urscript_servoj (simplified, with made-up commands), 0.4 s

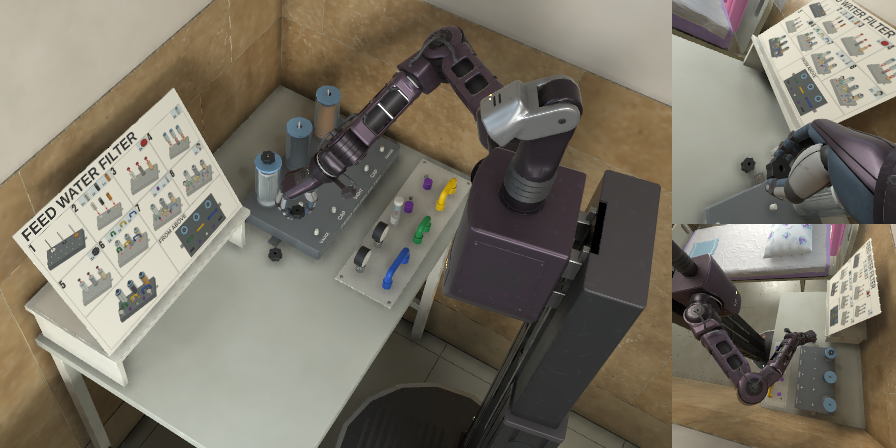R joints 73 59 -109 115 32 -38 57, 452 -167 148, 0 0 -100, 89 46 0, 24, tips 13 19 104, 20 55 105, 5 55 105, -8 35 47, -18 35 43. Torso joints 784. Base. Camera 128 798 1475, 14 -58 -80, -94 -32 7
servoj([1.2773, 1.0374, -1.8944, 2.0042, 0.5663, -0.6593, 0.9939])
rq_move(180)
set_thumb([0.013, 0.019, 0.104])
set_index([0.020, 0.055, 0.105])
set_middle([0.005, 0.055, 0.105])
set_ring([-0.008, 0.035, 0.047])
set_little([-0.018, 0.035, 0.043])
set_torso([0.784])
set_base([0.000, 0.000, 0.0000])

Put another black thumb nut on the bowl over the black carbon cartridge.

servoj([1.4885, 1.2012, -2.0085, 1.8795, 0.8807, -0.5401, 0.7614])
rq_move(227)
set_thumb([0.014, 0.035, 0.100])
set_index([0.019, 0.049, 0.104])
set_middle([0.005, 0.046, 0.102])
set_ring([-0.009, 0.036, 0.046])
set_base([0.000, 0.000, 0.0002])
